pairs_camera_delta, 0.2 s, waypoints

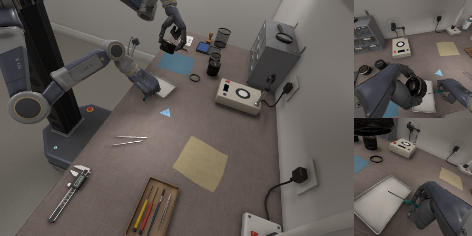R -118 -114 825, -6 42 91, 92 37 -11, 0, tips 18 36 106, 19 54 108, 7 45 63, -10 43 56, -22 42 51. L -33 -303 779, -43 84 33, -90 -39 -18, 55, tips 15 -13 125, 24 -83 125, 6 -83 125, -10 -43 55, -22 -42 51. Camera 596, 16 -64 -75

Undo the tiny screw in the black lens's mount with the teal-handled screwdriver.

R: position x=+1 y=-8 z=-36 rotation rx=-0.8 ry=+0.4 rz=-0.5 thumb thumb_x=+1 thumb_y=+7 thumb_z=-3 index index_x=+1 index_y=-8 index_z=-5 middle middle_x=+0 middle_y=+0 middle_z=+0 ring ring_x=+0 ring_y=+0 ring_z=+0 little little_x=+0 little_y=+0 little_z=+0 | L: position x=+3 y=-3 z=-5 rotation rx=+1.0 ry=+2.1 rz=+1.7 grip=-15 thumb thumb_x=+4 thumb_y=-43 thumb_z=-13 index index_x=-2 index_y=+21 index_z=-4 middle middle_x=+0 middle_y=+21 middle_z=-6 ring ring_x=+0 ring_y=+0 ring_z=+0 little little_x=+0 little_y=+0 little_z=+0
